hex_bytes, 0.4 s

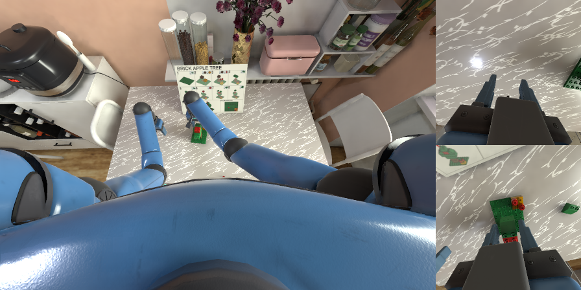R -118 756 447, 0 100 0, 100 0 -9, 44. L -352 784 408, 0 100 0, 100 0 -9, 52. Base. Camera 857, 0 92 38, 100 0 0

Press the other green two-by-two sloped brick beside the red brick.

7F18596D2802801839894800800800800800800737800800800
